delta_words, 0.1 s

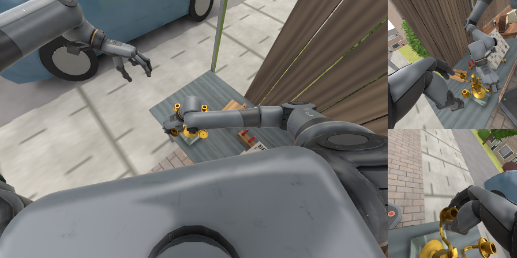R -101 628 268, 5 100 2, -100 5 -4, 31, tips 17 24 123, 26 72 124, 6 71 124, -13 41 61. L -223 387 410, 23 95 -21, -96 20 -19, 67, tips 17 -5 124, 27 -88 125, 6 -88 125, -13 -41 67. Base. Head -11 66. Camera 834, 0 91 41, 100 0 0

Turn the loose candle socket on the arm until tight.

R up 2 away 1 tipnear 2 ccw 28 open 2t500498500i500500500m500500500r500499505 L right 0 open 1t500500500i500500500m500500500r500500500 B500500500
